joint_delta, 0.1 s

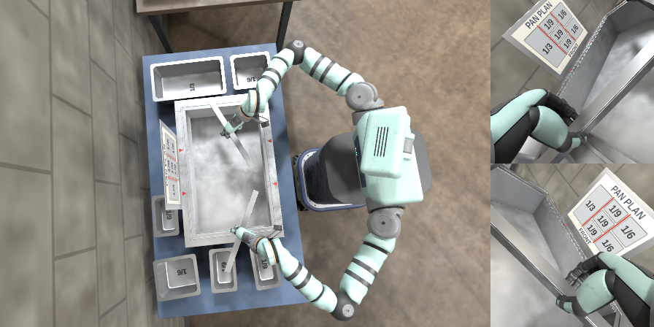R joints 74 65 -39 107 88 -80 53, 608 -177 185, 13 6 -99, 89 43 14, 17, tips 13 23 104, 18 52 105, 3 53 105. L joints 82 76 -54 107 92 -65 46, 607 206 184, 12 -6 -99, -88 45 -13, 17, tips 13 -23 105, 18 -53 105, 3 -53 105. Torso joints 145. Base. Camera 581 114 1349, -1 -14 -99, -99 11 0

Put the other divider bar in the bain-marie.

R493484516452564534345485t501516495i499489496m500496499 L501460511454566516365485t502483495i499511497m501506497 B500500500
